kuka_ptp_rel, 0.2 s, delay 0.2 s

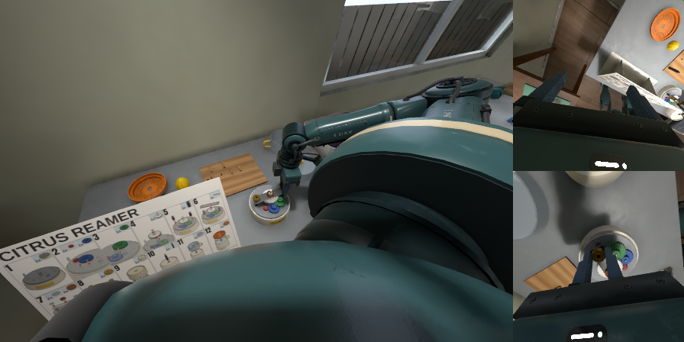R joints 16 90 -43 129 -107 69 167, 289 -363 903, 0 1 -100, -82 57 1, 24. L joints 114 45 -86 72 -79 115 -150, 505 314 1252, 0 0 -100, 0 -100 0, 110. Torso joints 455. Base. Head -42 48. Camera 88 -53 1381, 50 -45 -74, -67 -74 0

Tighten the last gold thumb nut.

R: PTP_REL {A1 -0.04, A2 -0.24, A3 0.19, A4 -0.03, A5 -0.08, A6 0.46, A7 -22.19}
R: GRIP(38.9)
